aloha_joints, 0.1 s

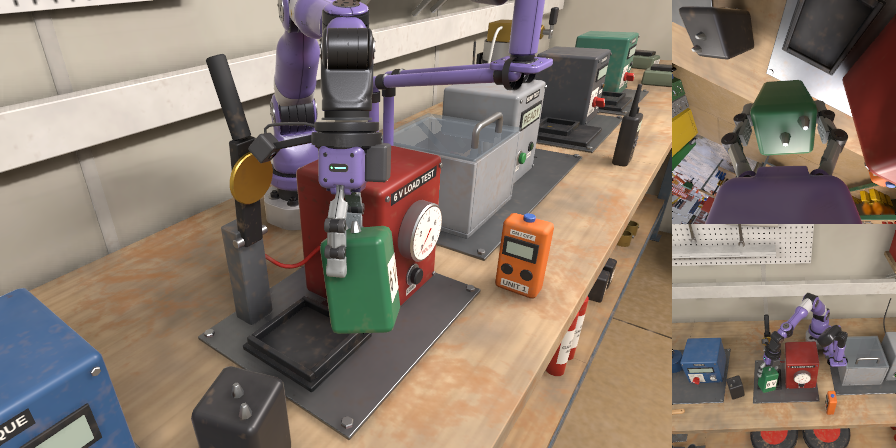R joints -55 32 69 15 64 -74, 283 342 1016, 23 13 -96, -87 -40 -27, 66. Camera 612 613 1287, -67 -57 -48, -63 77 -4
[-0.964, 0.564, 1.198, 0.267, 1.117, -1.298, 0.80]

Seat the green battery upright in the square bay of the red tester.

[-0.960, 0.519, 1.287, 0.358, 1.072, -1.718, 0.68]
